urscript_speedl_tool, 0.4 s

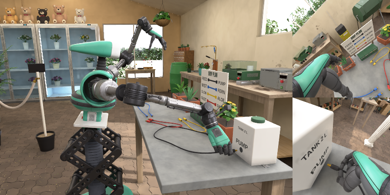R 355 447 848, 34 92 20, 12 17 -98, 0, tips 18 36 107, 20 53 109, 6 46 62, -10 44 55, -22 42 50. L 82 -37 1542, 0 100 0, -99 0 -14, 96, tips 15 12 123, 21 -106 124, 4 -106 125, -13 -107 122, -28 -104 102. Base. Camera 1324, 0 21 98, 100 2 0

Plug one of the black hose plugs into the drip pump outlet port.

speedl(in_tool([0.020, 0.001, 0.006, 0.03, -0.01, -0.06]), a=5) # right
rq_move(255) # right
set_thumb([0.000, 0.000, 0.000]) # right
set_index([0.000, 0.000, 0.000]) # right
set_middle([0.000, 0.000, 0.000]) # right
set_ring([0.000, 0.000, 0.000]) # right
set_little([0.000, 0.000, 0.000]) # right
speedl(in_tool([0.000, 0.000, 0.000, 0.00, 0.00, 0.00]), a=5) # left
rq_move(0) # left
set_thumb([0.000, 0.000, 0.000]) # left
set_index([0.000, 0.000, 0.000]) # left
set_middle([0.000, 0.000, 0.000]) # left
set_ring([0.000, 0.000, 0.000]) # left
set_little([0.000, 0.000, 0.000]) # left
set_base([0.000, 0.000, 0.000])
